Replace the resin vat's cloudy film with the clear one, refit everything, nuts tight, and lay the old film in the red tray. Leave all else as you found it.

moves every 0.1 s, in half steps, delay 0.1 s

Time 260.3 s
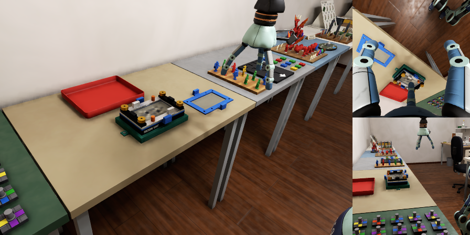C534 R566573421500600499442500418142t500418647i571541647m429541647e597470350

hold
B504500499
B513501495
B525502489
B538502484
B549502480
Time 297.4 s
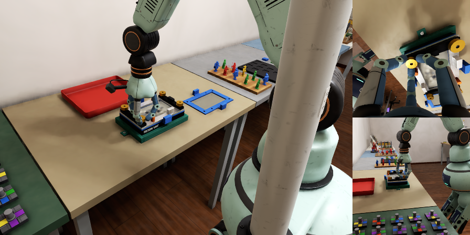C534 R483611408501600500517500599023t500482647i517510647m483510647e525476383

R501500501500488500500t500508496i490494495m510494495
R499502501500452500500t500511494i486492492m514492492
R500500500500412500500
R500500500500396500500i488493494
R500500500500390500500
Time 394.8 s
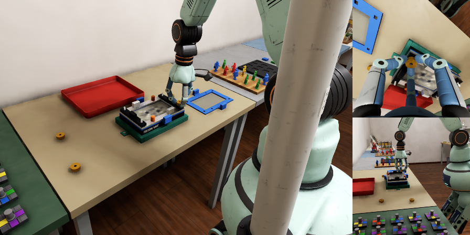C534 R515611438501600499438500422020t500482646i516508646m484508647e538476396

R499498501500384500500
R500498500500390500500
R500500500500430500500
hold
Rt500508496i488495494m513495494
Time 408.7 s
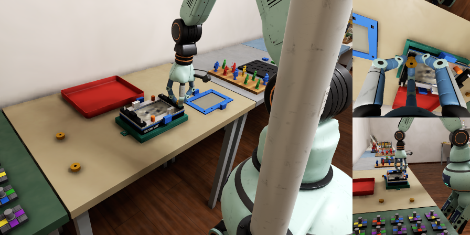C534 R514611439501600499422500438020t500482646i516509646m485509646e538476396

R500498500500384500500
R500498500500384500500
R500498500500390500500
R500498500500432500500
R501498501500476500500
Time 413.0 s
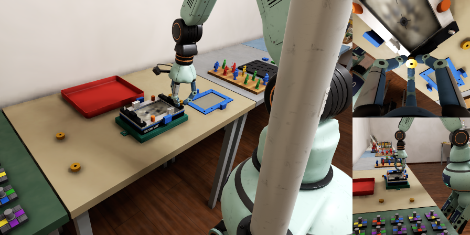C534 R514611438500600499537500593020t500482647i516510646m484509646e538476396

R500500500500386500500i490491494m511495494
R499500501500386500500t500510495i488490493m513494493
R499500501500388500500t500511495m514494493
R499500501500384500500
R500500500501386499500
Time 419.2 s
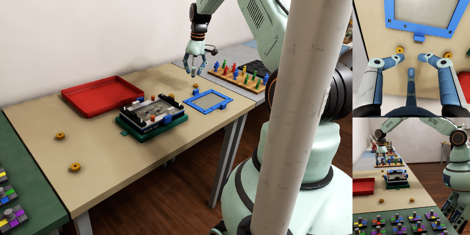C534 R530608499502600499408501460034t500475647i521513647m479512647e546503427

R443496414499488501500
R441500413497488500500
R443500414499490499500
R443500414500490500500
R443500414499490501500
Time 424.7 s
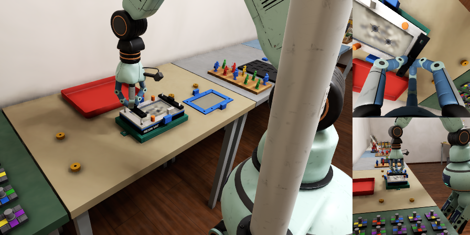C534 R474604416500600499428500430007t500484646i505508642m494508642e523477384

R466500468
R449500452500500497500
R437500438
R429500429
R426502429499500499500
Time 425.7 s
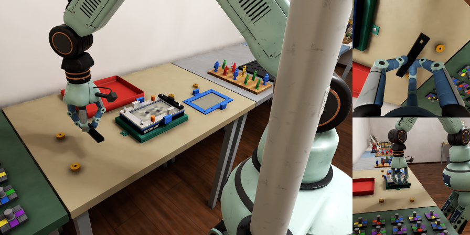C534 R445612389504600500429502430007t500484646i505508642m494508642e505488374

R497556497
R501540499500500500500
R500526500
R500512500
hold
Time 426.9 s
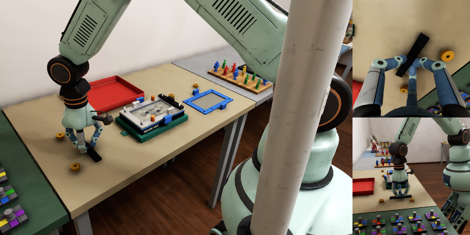C534 R443626387504600500429503430013t500480646i507509643m492509642e497497375

Rt500496500i513503504m487504504
Rt500499500m486504505
Rm487504505
Rm497501501
R500498500
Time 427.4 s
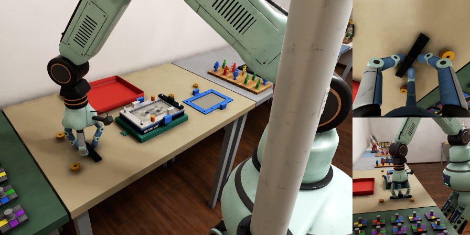C534 R443626387504600500429503430035t500474646i520513646m477513647e497497375

Rm502499499
hold
hold
R500486500
R500470500
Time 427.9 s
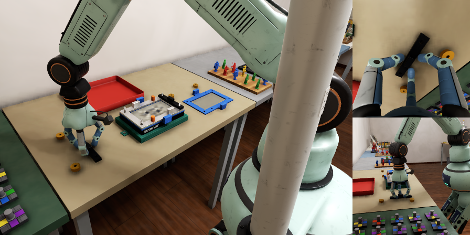C534 R444626387504600500429503430035t500475646i521513646m478513646e497497375

R504456502
R508444506
R523434523
R543434542
R562456560499500501500
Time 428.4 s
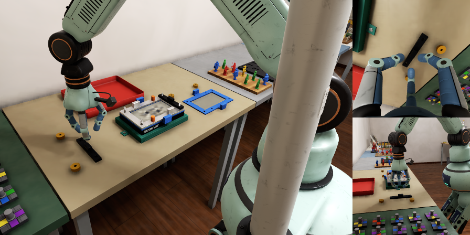C534 R447611390504600500429502430035t500475646i521513646m478513646e504488375

R574480571
R578494575500500500500
R578498575
R580500576
R579500577501500501500
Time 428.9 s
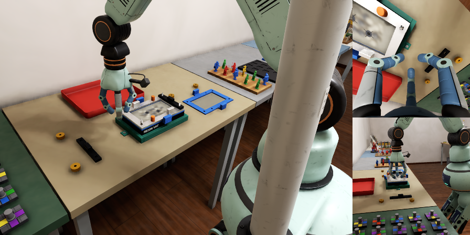C534 R468606410502600499429501430035t500475646i521513646m478513646e518480382

R578500575
R578500575
R579500574
R578500575
R576500574
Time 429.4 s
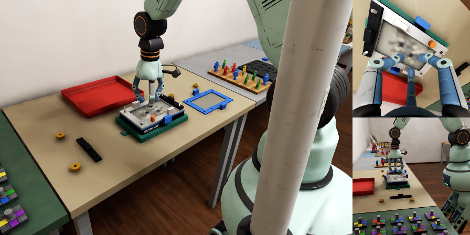C534 R489606431501600499429500430035t500475646i521513646m478513646e528477390

R572500569
R556500554501500501500
R541500541
R521500521
R505500506
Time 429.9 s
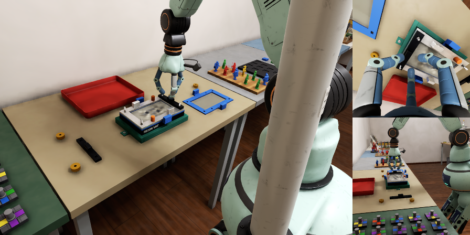C534 R505606446500600499429499430035t500475646i521513646m478513646e535478397

hold
hold
hold
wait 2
R500514500
R500528500500502500500
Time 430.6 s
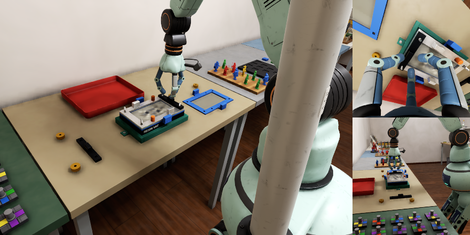C534 R505606446500600499429500430035t500475646i521513646m478513646e536478397

R499530501
R499524501
R500516500
hold
hold
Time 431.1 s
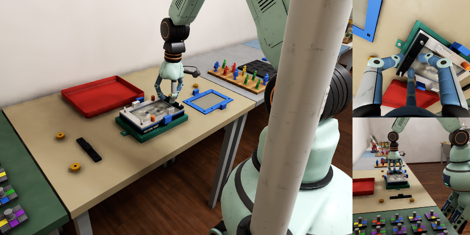C534 R505613446500600499428499431035t500475646i521513646m478513646e533481401

hold
Rt500511500i490494500m510495500
hold
Rt500512500i490494500m510494500
Rt500504497i495496496m505496496
Rt500514491i485489488m515489488
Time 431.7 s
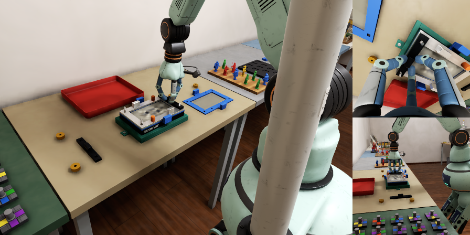C534 R505613446500600499428500431019t500482648i513510648m485510647e533481401

Rt500523485i476482479m524483480
Rt500525484i478482480m522482481
Rt500524486i480484483m520485484
hold
hold
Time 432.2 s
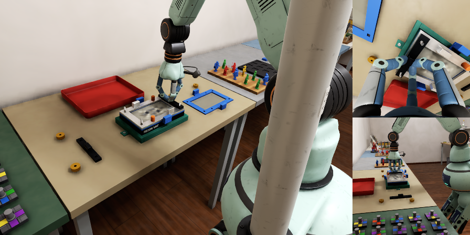C534 R505613446500600499428499431008t500483645i505508642m494508641e533481401

R500492500t500524486
R500484500
R500478500
R501472501
R501470501
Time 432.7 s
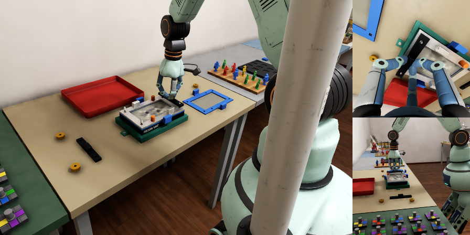C534 R505610446500600499428500431008t500483645i505508642m494508642e534480399

R500472500
R500482500
hold
hold
hold
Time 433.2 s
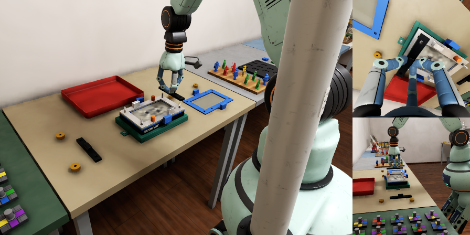C534 R505604447500600499428500431008t500483645i505508642m494508642e536477397

hold
R483500483
R464500465
R446500449501500499500
R434500435
R426500426
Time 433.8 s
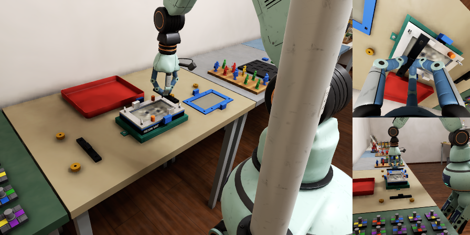C534 R498604440501600500428500431008t500483645i505508642m494508642e533477394

R424500423499498499500
R422500425
R424500426500500500500
R424500426
R424502426500500500500
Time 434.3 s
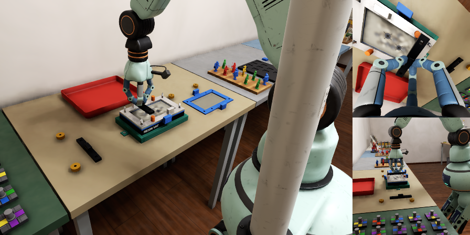C534 R475605417502600501428502430008t500483645i505508642m494508642e523478384

R424512426
R429526429500500500500
R445552447
R465576467500500500500
R483576483
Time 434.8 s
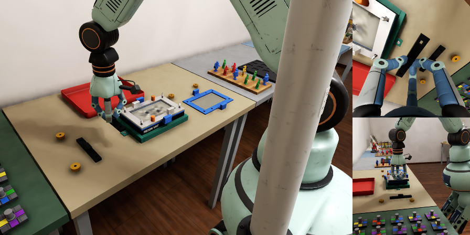C534 R458611401503600502429504430008t500483645i505508642m494508642e512483379

R495558497
R500542500
R503528500
R503514500
hold
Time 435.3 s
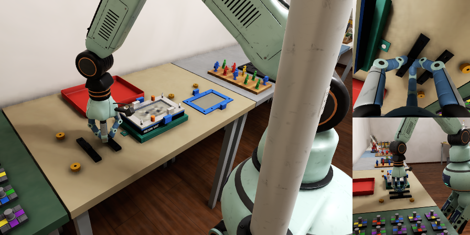C534 R456626399504600501429504430008t500483645i505508642m494508642e503493381

R500502500
hold
Rt500519490i485487488m515488488
Rt500507497i494495496m505496496
Rt500499500i501500500m499500500
Rt500497500i503502500m498501500
Rt500495499i504502500m496502500
Rt500493500i510504502m491503502
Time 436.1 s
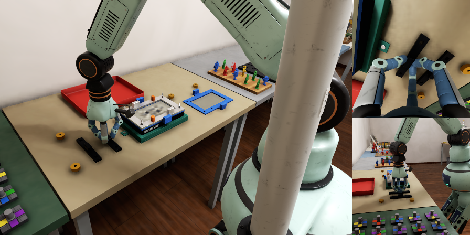C534 R456626399503600502429504430011t500481646i506509642m493509642e503493381

Rt500493501i514504504m488504504
Rt500498501i516504505m486504505
Ri511503504m486504506
R499502501i503501501m485505506
R499502501m485505506
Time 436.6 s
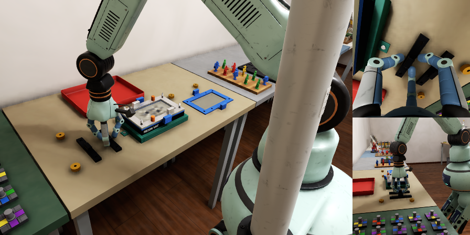C534 R456626398503600502429503430030t500475646i522513646m485510643e503493381

Ri499499500
Rm501500500
Rm506499498
hold
Rm503499499
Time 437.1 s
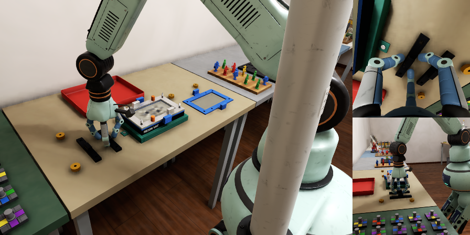C534 R456626399503600501429503430037t500475646i522513646m475514648e503493381

hold
R500496500t500504500i496498500m504497500
R501484501t500506498i492496497m508495497
R501472501t500503500i497498500m503498500
R503458500500504500500t500508497i490494495m510494495
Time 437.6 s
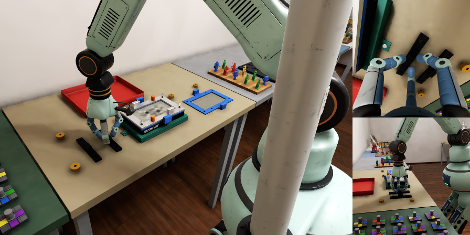C534 R456624399503600502429503430024t500480645i517510645m483510645e504492381

R505446506500508500500t500498501i502501501m499501501
R518434527500514500500t500507497i490495495m510494495
R531432550499518501500t500496502i505503503m495503503
R543454569499520501500
R553480584500522500500
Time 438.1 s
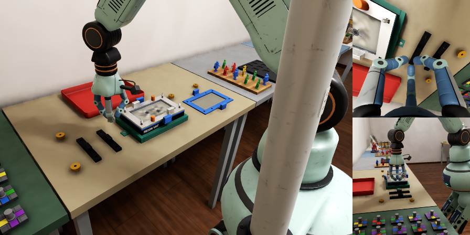C534 R461608406502600501421502439017t500482645i514508645m486508645e514483381

R558496590500522500500
R560500591500522500500
R560500591500522500500
R560500591501522501500
R557502588501520501500
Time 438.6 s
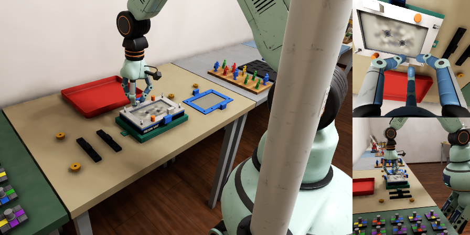C534 R478607431502600499410501457026t500479647i518511647m482510647e522481391

R552504582500518500500
R543508566500516500500
R530510546500512500500
R517508525
R504502507501502499500
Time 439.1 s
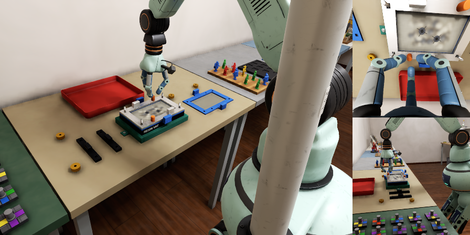C534 R489609449501600499404500471026t500479647i518511647m482510647e527485401

R500500500
hold
R500500500
hold
hold
R500512500500518500500
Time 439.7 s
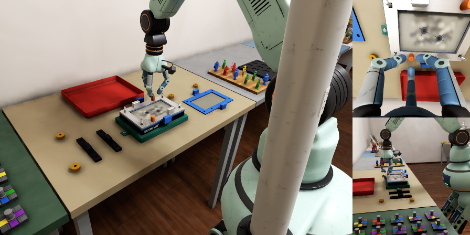C534 R489609449501600499404501471026t500479647i518511647m482510647e527484401

R500522500500534500500
R500524500500524500500
R500520500
R500512500
hold
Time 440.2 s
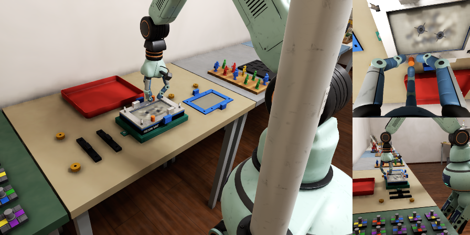C534 R489614449501600499401501487026t500479647i518511647m482510647e526487402

hold
Rt500505500i496497500m505497500
hold
Rt500505500i495497500m505497500
Rt500505500i495498500m505497500
Rt500505500i495498500m505497500
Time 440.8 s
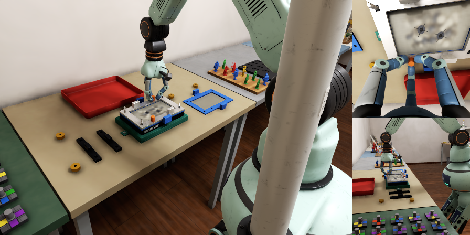C534 R489614449501600499401501487016t500484647i514508647m486508647e526487403

Rt500505500i495497500m505497500
Rt500505498i493496497m507496496
R500500500500502500500t500515491i480488486m521488485
Rt500524483i470483474m531482473
R500500500t500520488i475486480m526485480
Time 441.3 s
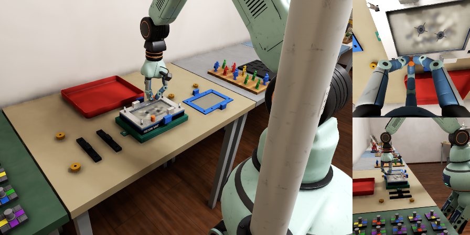C534 R489614449501600499401501488008t500488646i511506647m490506647e526487403

Rt500519489
Ri476486482
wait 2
R500488500
R500476500
R500464500t500520488i474486480m527485479
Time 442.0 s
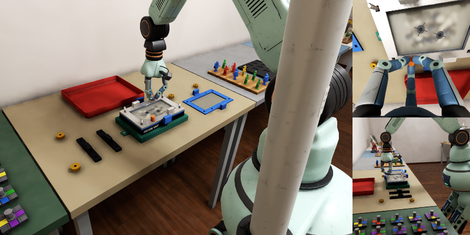C534 R489612450501600499401501488008t500488646i510506646m490506647e526486402

R500462500t500519489i475487482m525486481
R500476500
R500492500
hold
hold
hold
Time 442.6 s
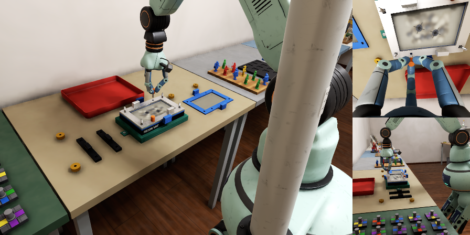C534 R489606450501600499401501488008t500489646i510506646m490506647e528483400

R491484490
R477470477
R456472456
R439484437
R428492428
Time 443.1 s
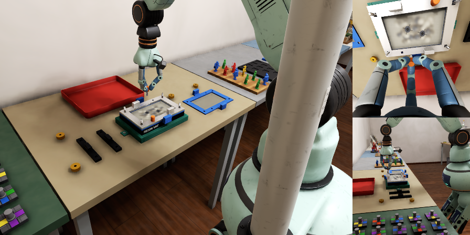C534 R482601442501600500401501488008t500489646i510506646m490506647e527481396

R425498425499500501500
R425500425t500520488i474485480m527485479
R424502423t500519488i475486481m526486480
R425506422t500520488i474486480m527485479
R427514423t500519488i475486481m526486480
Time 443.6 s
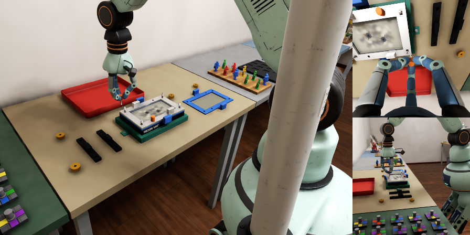C534 R461601422501600500401501488007t500489646i510506646m490506646e519482387

R439538437t500521487i472485478m528484478
R455560455t500520488i474486480m527485479
R475564474t500522485i471484476m530483475
R489552491t500525484i468482473m532482472
R499528499t500524484i469483474m531482473
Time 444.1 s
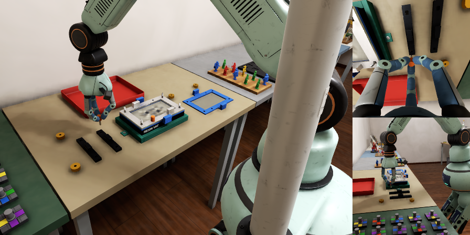C534 R449614409501600499401501488007t500489645i510506646m490506646e507490384

R500508500t500518489i475486481m525486481
hold
hold
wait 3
R503510500500500503500
R503520500
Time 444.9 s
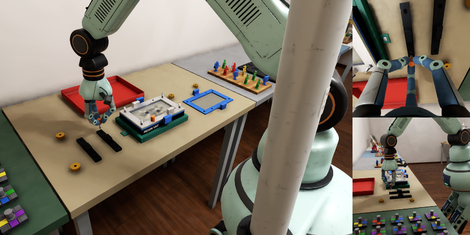C534 R449616408501600499401501488007t500489646i510506646m490506647e506492384

R500516500500500503500
R500510500
R500510500
R500512500
R500512500
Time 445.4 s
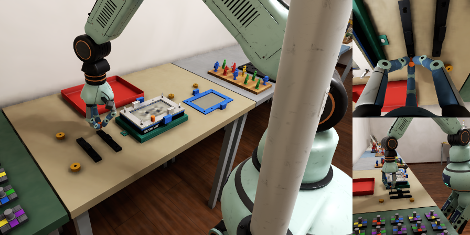C534 R449620408499600499401499488007t500489646i510506646m490506646e505493385

R500512500
R500508500
hold
Rt500521487i472485477m528484477
Rt500523485i469483474m531482473
Rt500525483i467482471m534481470
hold
